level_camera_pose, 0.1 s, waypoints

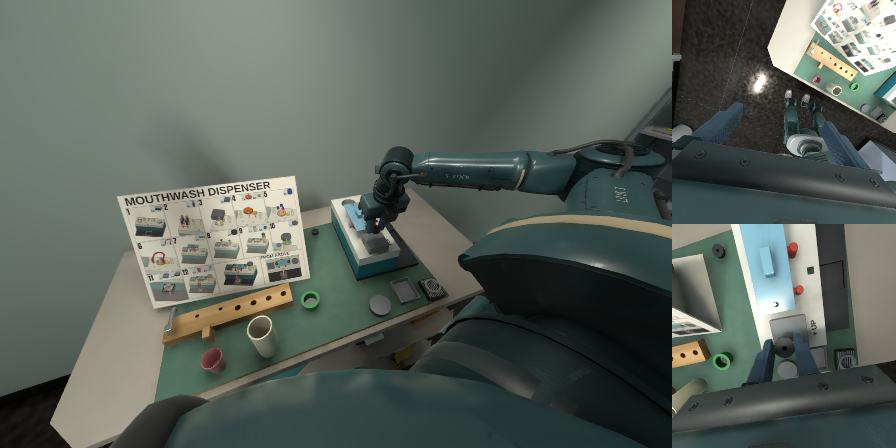R 108 420 454, -7 98 19, 95 0 33, 27. L -436 -1 54, 0 100 0, 82 0 57, 110. Base. Head -35 42. Camera 619, 0 67 74, 100 0 0
R527605364493598519595500533027 L391500264500600500582500557110 B500500500 E500500

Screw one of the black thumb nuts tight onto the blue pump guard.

R523604373491598519591500542000
